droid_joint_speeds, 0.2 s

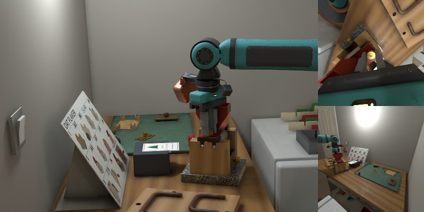R joints 11 -15 103 0 92 32, 492 -81 161, 0 1 -100, 67 74 0, 24. Base. Camera 557 1390 616, 5 -97 -25, -100 -4 -5

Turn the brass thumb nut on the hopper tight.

[0.00, 0.00, -0.01, 0.00, 0.01, 0.25, 0.65, 0.000, 0.000, 0.00]
